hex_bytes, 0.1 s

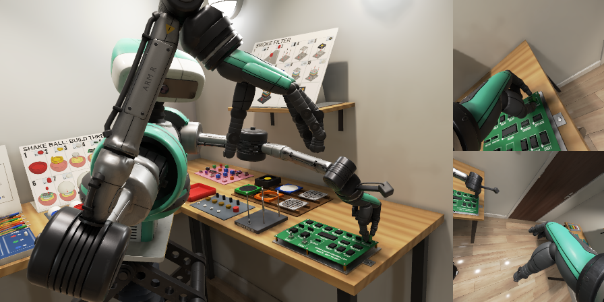R 54 102 471, 0 100 -1, 100 0 6, 96, tips 15 -12 123, 21 106 124, 4 106 125, -13 107 122, -28 104 102. L 340 437 830, 3 100 2, -76 3 -65, 8, tips 15 -30 124, 16 -63 126, 7 -43 71, -10 -41 62, -22 -40 57. Base. Camera 486, -2 21 98, 100 9 0

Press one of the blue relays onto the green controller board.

8008008008008008000008008008008008008008008008008008008008008008008017FC7AC800800800EB48067EF800800800800800800800800800800800800800800800800
